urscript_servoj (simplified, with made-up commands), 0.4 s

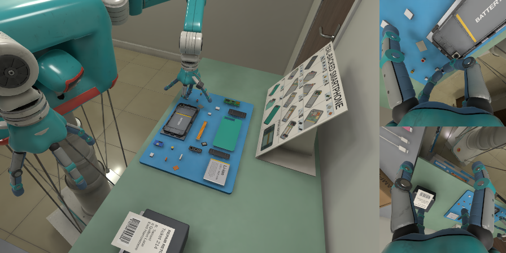R joints 88 54 -62 121 103 -97 -3, 356 -150 223, 0 0 -100, 0 100 0, 126, tips 0 -73 123, 72 0 123, 0 72 123, -72 0 123. L joints 67 94 -87 137 -100 65 -15, 296 366 55, 0 0 -100, 27 -96 0, 7, tips 0 10 110, 90 0 113, 0 -10 111, -92 0 112. Torso joints 466. Camera 692 -221 592, -38 60 -70, 81 59 6
right: servoj([1.5289, 0.9356, -1.0775, 2.1137, 1.7937, -1.6862, -0.0494])
right: rq_move(0)
right: set_thumb([0.000, -0.073, 0.123])
right: set_index([0.072, 0.000, 0.123])
right: set_middle([0.000, 0.072, 0.123])
right: set_ring([-0.072, 0.000, 0.123])
left: servoj([1.1748, 1.6373, -1.5264, 2.3856, -1.7508, 1.1343, -0.2578])
left: rq_move(242)
left: set_thumb([0.000, 0.010, 0.110])
left: set_index([0.090, 0.000, 0.113])
left: set_middle([0.000, -0.010, 0.111])
left: set_ring([-0.092, 0.000, 0.112])
set_torso([0.466])

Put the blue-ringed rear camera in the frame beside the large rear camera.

left: servoj([1.1546, 1.5004, -1.5234, 2.3511, -1.8238, 1.1558, -0.1415])
left: rq_move(247)
left: set_thumb([0.000, 0.009, 0.110])
left: set_index([0.090, 0.000, 0.114])
left: set_middle([0.000, -0.008, 0.109])
